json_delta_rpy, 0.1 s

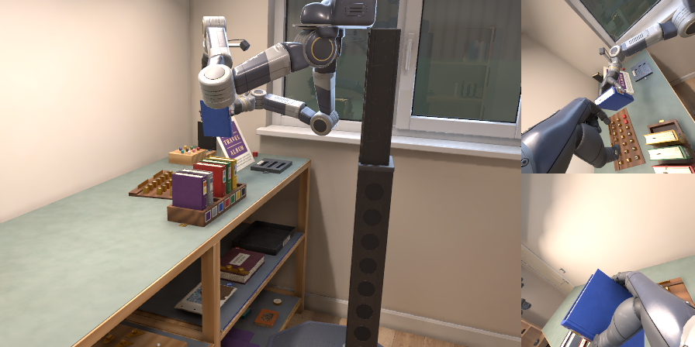R 483 -163 295, 3 98 -21, 100 -3 -2, 96, tips 14 -15 122, 21 109 122, 4 104 126, -13 105 122, -28 104 102. L 442 6 402, 16 0 -99, -16 99 -2, 25, tips 15 -19 124, 15 -75 125, 7 -43 74, -10 -40 66, -21 -39 60. Base. Camera -56 1622 590, 19 -94 -28, -98 -20 2

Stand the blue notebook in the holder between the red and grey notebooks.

{"right": {"position": {"x": -0.7, "y": 0.7, "z": 1.1}, "rotation": {"roll": 3.0, "pitch": -0.5, "yaw": 0.4}, "grip": 0.96}, "left": {"position": {"x": 4.5, "y": -23.5, "z": -0.3}, "rotation": {"roll": 0.1, "pitch": -0.1, "yaw": -1.3}, "grip": 0.27}}
